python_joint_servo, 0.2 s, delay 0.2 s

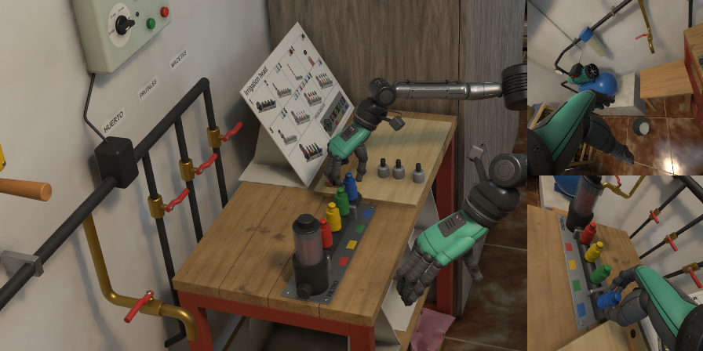R joints 21 45 -11 92 55 -65 -15, 535 -341 853, -1 -2 -100, 92 39 -2, 32, tips 15 23 125, 24 70 125, 6 70 125, -10 39 62, -21 39 57. L joints 54 86 -36 132 67 -81 55, 427 305 1075, 0 0 -100, -99 -17 0, 96, tips 15 12 123, 21 -106 124, 4 -106 125, -13 -107 122, -28 -104 102. Torso joints 285. Base. Camera 594 1346 1970, 7 -84 -54, -99 -1 -11
right.servo_j([0.370, 0.781, -0.187, 1.609, 0.957, -1.138, -0.262])
right.gripper.move(0.032)
right.move_thumb(0.015, 0.023, 0.125)
right.move_index(0.024, 0.070, 0.125)
right.move_middle(0.006, 0.070, 0.125)
right.move_ring(-0.010, 0.039, 0.062)
right.move_little(-0.021, 0.039, 0.057)
left.servo_j([0.947, 1.497, -0.627, 2.308, 1.172, -1.405, 0.953])
left.gripper.move(0.096)
left.move_thumb(0.015, 0.012, 0.123)
left.move_index(0.021, -0.106, 0.124)
left.move_middle(0.004, -0.106, 0.125)
left.move_ring(-0.013, -0.107, 0.122)
left.move_little(-0.028, -0.104, 0.102)
torso.move(0.285)
base.move(0.000, 0.000, 0.000)

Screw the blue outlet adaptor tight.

right.servo_j([0.705, 0.730, -0.334, 1.142, 1.418, -1.473, -1.332])
right.move_ring(-0.010, 0.039, 0.065)
right.move_little(-0.021, 0.039, 0.059)
